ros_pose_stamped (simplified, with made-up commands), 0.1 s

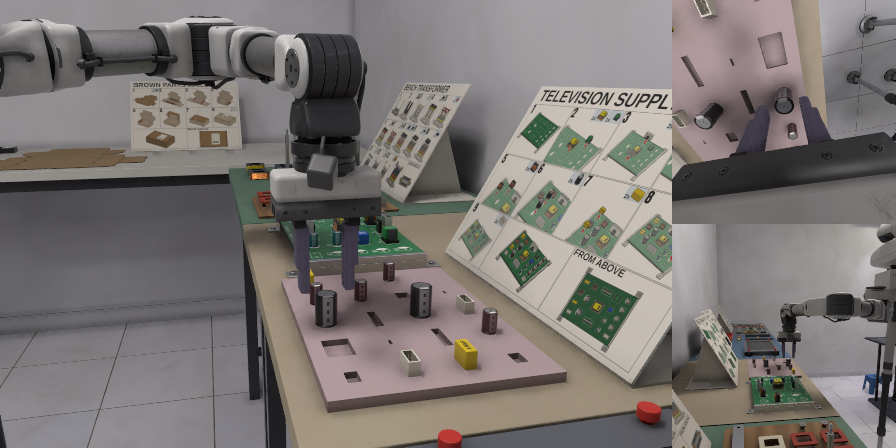R 655 -39 65, 0 0 -100, -98 -21 0, 38. Base. Camera 659 -623 279, 1 97 -25, 100 -1 0
pose: {position: {x: 0.6545, y: -0.0388, z: 0.0645}, orientation: {x: 0.778, y: -0.629, z: 0.003, w: 0.000}}
gripper: {position: 0.0381}
base: {forward: 0.0000, left: 0.0000, turn_left: 0.000}

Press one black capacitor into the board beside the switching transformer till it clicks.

pose: {position: {x: 0.6545, y: -0.0388, z: 0.0525}, orientation: {x: 0.777, y: -0.629, z: 0.003, w: 0.000}}
base: {forward: 0.0000, left: 0.0001, turn_left: 0.000}
